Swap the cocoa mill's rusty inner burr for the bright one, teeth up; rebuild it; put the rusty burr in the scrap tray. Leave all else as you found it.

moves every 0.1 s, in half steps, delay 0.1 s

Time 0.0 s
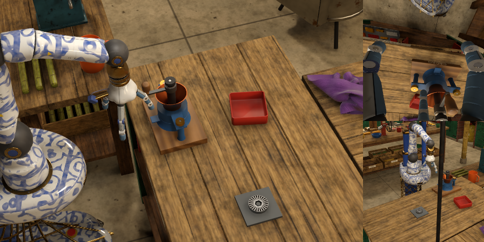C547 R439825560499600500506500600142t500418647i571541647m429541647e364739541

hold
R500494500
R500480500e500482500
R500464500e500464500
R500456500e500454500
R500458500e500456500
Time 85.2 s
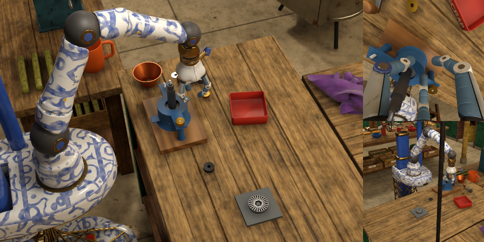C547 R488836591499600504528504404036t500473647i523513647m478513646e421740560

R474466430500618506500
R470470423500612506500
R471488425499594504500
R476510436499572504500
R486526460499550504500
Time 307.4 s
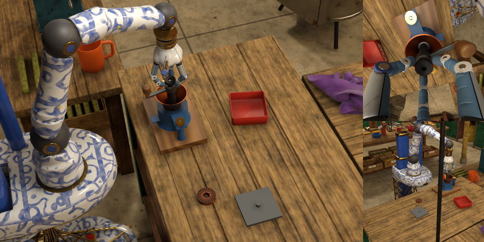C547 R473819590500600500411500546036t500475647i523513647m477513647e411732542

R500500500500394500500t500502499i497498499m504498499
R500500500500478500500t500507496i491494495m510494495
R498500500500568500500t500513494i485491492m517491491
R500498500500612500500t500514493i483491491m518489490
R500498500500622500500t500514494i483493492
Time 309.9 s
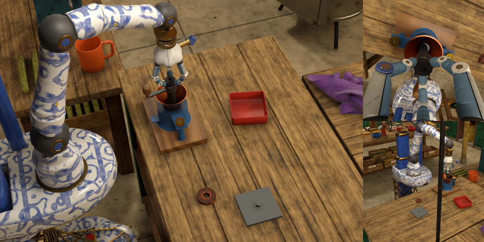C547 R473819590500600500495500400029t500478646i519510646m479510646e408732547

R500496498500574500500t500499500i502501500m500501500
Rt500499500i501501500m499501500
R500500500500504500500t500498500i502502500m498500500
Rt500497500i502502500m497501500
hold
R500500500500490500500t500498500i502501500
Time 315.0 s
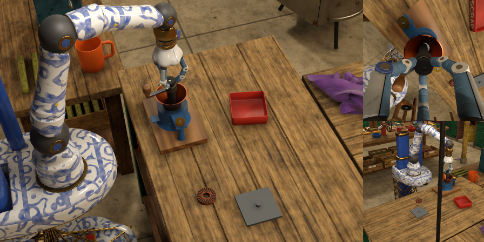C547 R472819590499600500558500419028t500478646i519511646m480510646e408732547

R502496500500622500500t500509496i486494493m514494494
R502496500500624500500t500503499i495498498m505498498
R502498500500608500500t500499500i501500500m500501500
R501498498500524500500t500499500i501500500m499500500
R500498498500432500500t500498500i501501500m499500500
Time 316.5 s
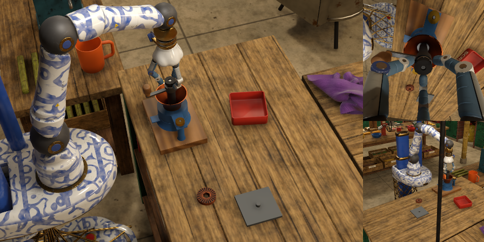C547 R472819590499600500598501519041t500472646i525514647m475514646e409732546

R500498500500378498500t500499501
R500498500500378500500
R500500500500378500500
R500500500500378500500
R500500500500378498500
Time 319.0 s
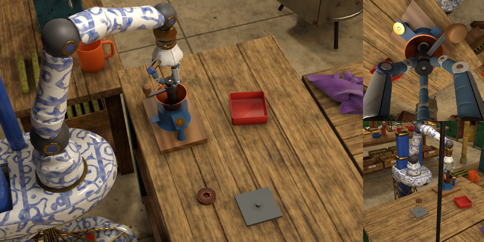C547 R472819590500600500461500592028t500479646i520510646m481512646e411733543

R502498501500622500500
R502498500500622500500i482493492m516488491
R502498500502622500500
R502498500500622500500
R502498500500622500500
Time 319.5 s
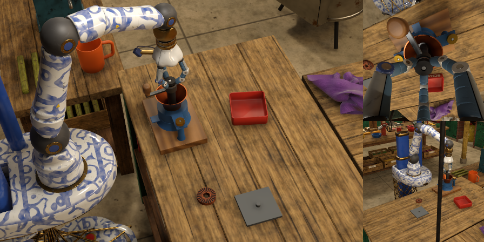C547 R472819590499600500565500576028t500479646i520510646m481512646e410732544

R502498500500622500500i481494491m515487491
R502498500500622500500
R502498500500620500500
R501498498500612500500
R501498498502602500500
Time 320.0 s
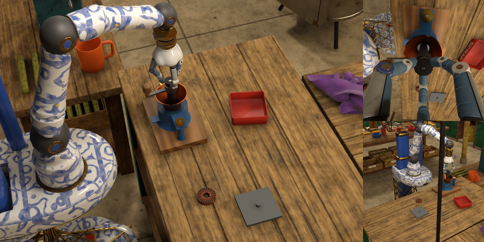C547 R472819590499600500597501477028t500478646i519511646m480511646e409732546

R501498498500588500500
R501498498500576500500
R501498498500572500500
R500498498500572500500
R500498498500572500500
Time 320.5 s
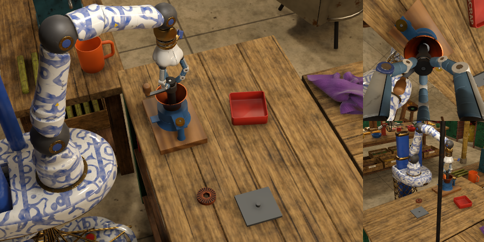C547 R472820590499600500555500416028t500478646i519510645m480511646e409732546

R500498498500572500500
R500498498500572500500
R500498498500568500500
R500498498500552500500
R500498498500536500500i482495492
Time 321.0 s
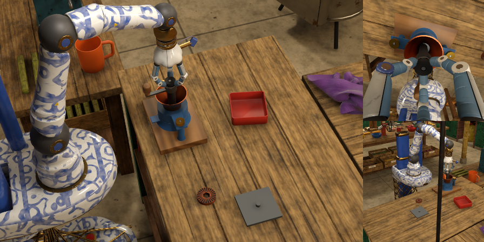C547 R473820590500600500495500400028t500478646i520510645m481512646e408732547

R500498498500526500500
R500500500500488500500
Ri481497492m515486491
hold
hold
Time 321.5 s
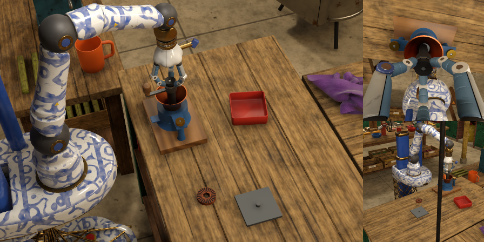C547 R473820590499600500492500400028t500478646i519511645m480511646e408732547

hold
Rt500507497i491497497m509493496
Rt500501500i499500500m501500500
Rt500499500i501501500m499500500
Rt500499500i501501500m499500500
Rt500498500i501501500m498501500
Rt500498500i502502500m498501500
Rt500497500m498501500
hold
Rt500498500i501501500m499501500
Ri502500500
R500490500t500499500
R500476500
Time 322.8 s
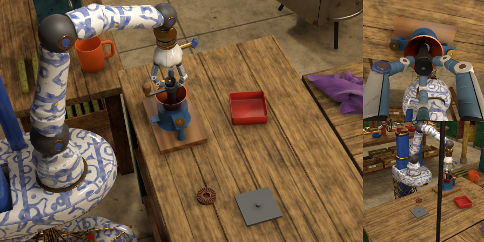C547 R472820590499600500492500400039t500472647i523514646m476513646e408732547

R502464493500494500500t500494500i505503500m496503500
R505456480500484500500t500489500i510506500m491506500
R513468460500472500500t500486500i513508500m487508500
R521488435500460500500t500490500
R527514417500446500500
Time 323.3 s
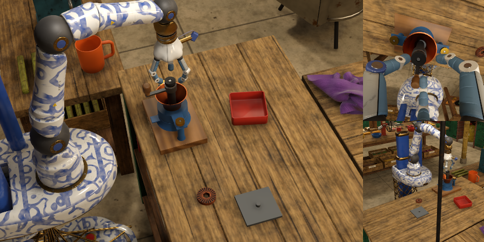C547 R474811586500600500503500400059t500462647i533519646m468519647e406732545

R530532406500430500500
R532542403498416499500
R530548406498402499500
R529552410498394499500
R528552415498390499500
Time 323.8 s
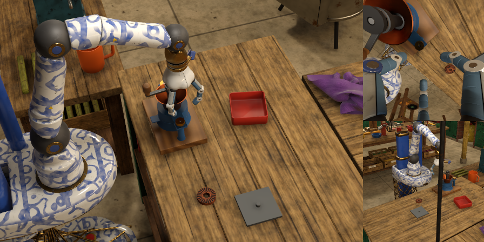C547 R481819563499600500565501424071t500457647i538522646m462522646e407731540

R527552419500388498500
R525554419500386498500
R527558419498388499500
R527560417498392499500
R526564415498402499500
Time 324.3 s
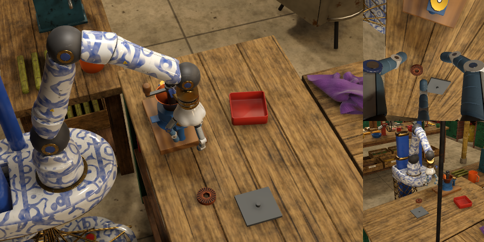C547 R488834540500600501599500515071t500457647i538522646m462522646e416734536

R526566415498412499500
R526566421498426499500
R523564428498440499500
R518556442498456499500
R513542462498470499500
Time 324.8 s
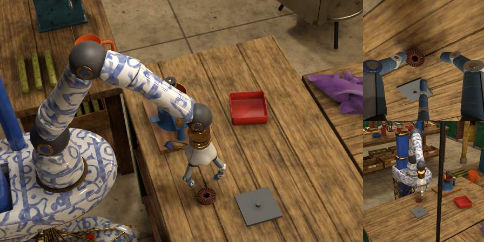C547 R495852519500600500562500578071t500457647i538522646m462522646e430740528

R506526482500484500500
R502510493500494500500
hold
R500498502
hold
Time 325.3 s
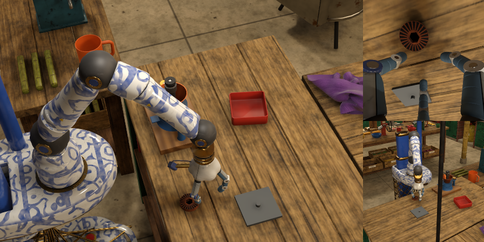C547 R496858514500600500550500586071t500457647i538522646m462522646e435743524

hold
hold
R491490496
R480482493
R456484482
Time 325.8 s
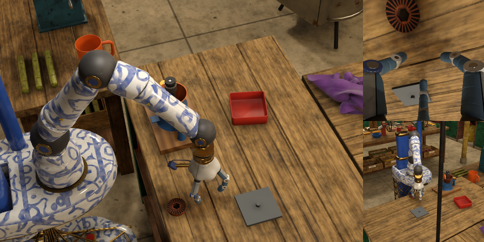C547 R496857514500600500550500586071t500457647i538522646m462522646e434743524

R436494473
R424502467
R424510469500498500500
R441512478
R463512484
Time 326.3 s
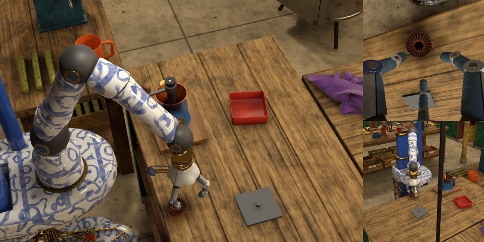C547 R480856507501600500550499587071t500457647i538522646m462522646e423737523

R484508492
R495502497
hold
hold
R499520502
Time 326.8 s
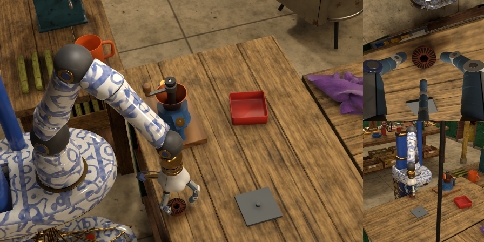C547 R475858505500600500550500587071t500457647i538522646m462522646e421736522

R499538504499500502500t500503500i498499501m502499500
R500542502t500509500i493496501m507496500
R500534500t500512500i490494500m510494500
R498518500t500502500i498499500m502499500
R500506500t500505498i494496498m506496498
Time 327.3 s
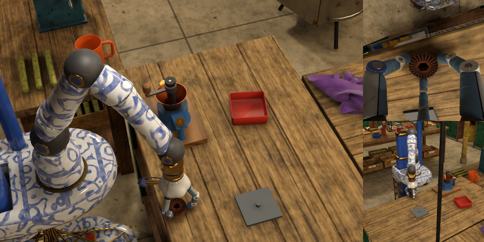C547 R474866506499600500550501587055t500465647i531518647m469518647e427739521

Rt500509497i488493496m512493496
Rt500513496i484491495m516491495
hold
hold
R500490500
R500480502
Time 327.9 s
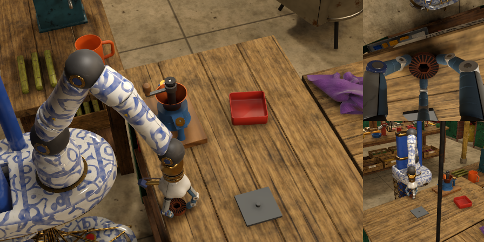C547 R474866506499600500550500587052t500466646i530517646m470517646e427739521

R510474516
R523474535500502500500
R538474561500504500500
R548476579
R555478589502504500500
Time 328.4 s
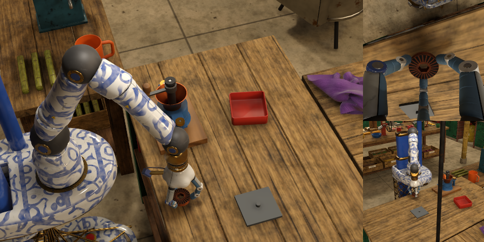C547 R479861513499600500551501586052t500466646i530517646m470517646e425738525

R558482593502506500500
R558484593501506498500
R557486595501506498500
R559486595501508498500
R558486593502508500500
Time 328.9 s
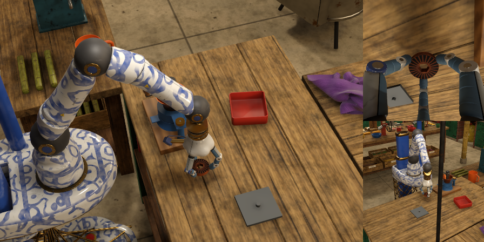C547 R494856537500600500555500583052t500466646i530517646m470517646e432741534

R558488593502508500500
R558488593501508498500
R558490593501508498500
R556490593501508498500
R559492595501508498500
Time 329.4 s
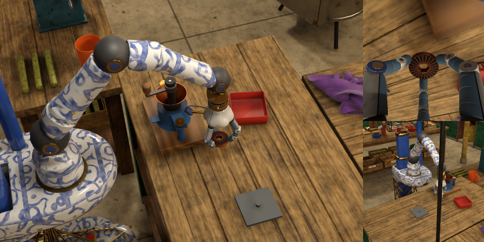C547 R510853561500600500561500579052t500466646i530517646m470517646e442749544

R559492595501508498500
R558494593501506498500
R556496591501504498500
R553500588501504498500
R548504579
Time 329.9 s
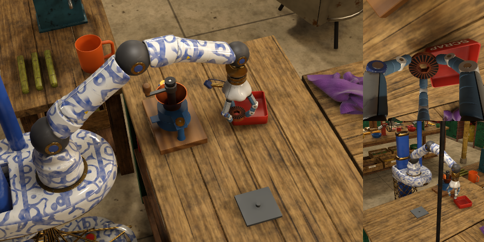C547 R526852586500600500566500575052t500466646i530517646m470517646e453765557

R537506559501502498500
R523508535
R512504516
R505500505
hold
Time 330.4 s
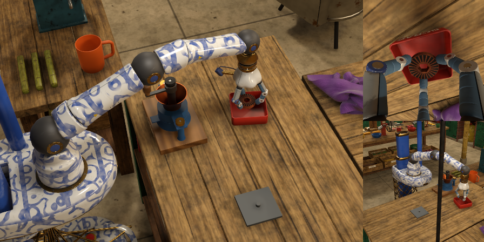C547 R534854599501600500568499574052t500466646i530517646m470517646e460782566

hold
R499510496502502500500
R498526492
R499540494
R500546498
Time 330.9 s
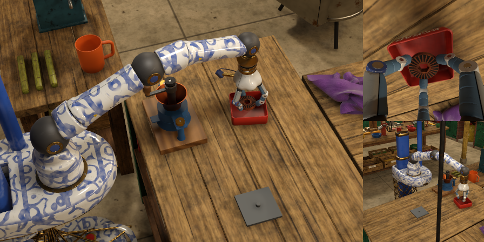C547 R534857599501600501568498573052t500466646i530517646m470517646e460782565

R500540500
R500524500
R500510500
hold
hold
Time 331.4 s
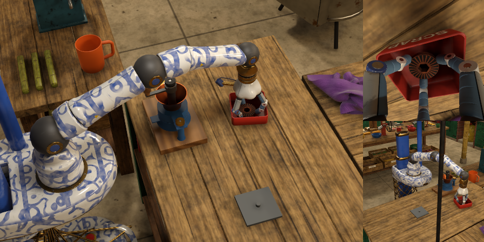C547 R534865599501600501568498573052t500466646i530517646m470517646e461785565

R500500500t500508498i489494497m511493497
Rt500503499i496498499m504498499
Rt500499500i501500500m499500500
Ri501500500m499500500
Rt500498500i501501500m499501500
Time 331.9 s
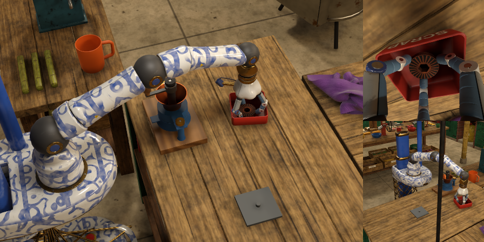C547 R534866599501600501568498573054t500466646i531518646m469518646e461785565

Rt500497500i502501500m498501500
hold
Rt500498500m499500500
R500496500
R500482500
R500464500
R498444500t500499500
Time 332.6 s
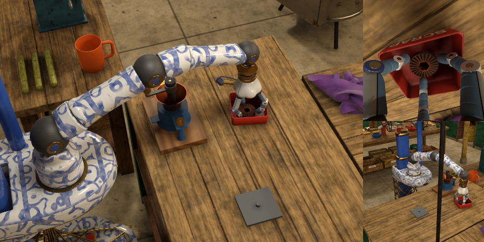C547 R534863599501600501568498573060t500462646i533519646m467519646e461784565

R496430499m499501500
R486420493i501501500
R474416486
R460418479t500499500
R453424479t500499501
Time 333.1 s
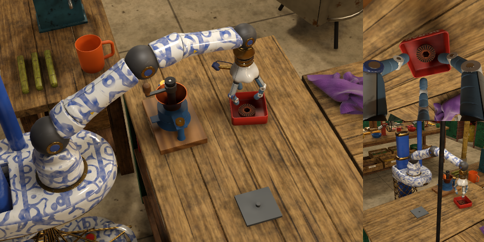C547 R530844597502600501568498573062t500461646i534520646m466520646e456774563

R460444481
R472466486
R486484493
hold
hold
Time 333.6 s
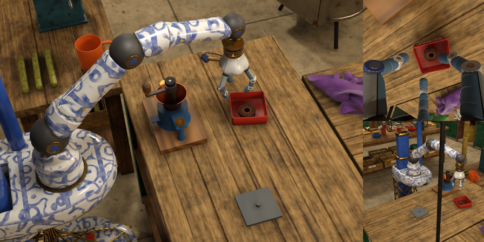C547 R523833593502600501568498573063t500460647i534520646m466520646e448760559

hold
hold
hold
hold
hold
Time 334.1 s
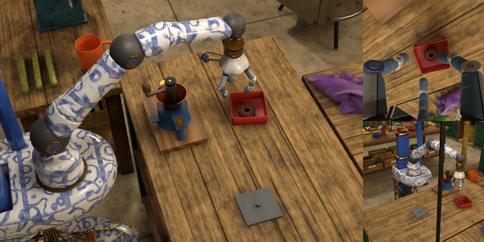C547 R523833593502600501568498573063t500460647i534520646m466520646e448760559

hold
hold
hold
hold
hold
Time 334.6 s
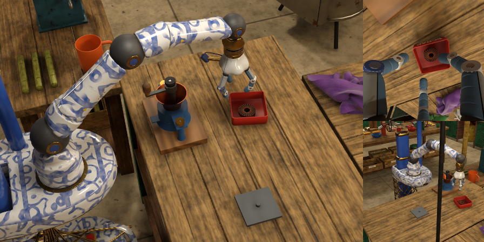C547 R523833593502600501568498573063t500461647i534520646m466520646e448760559

done
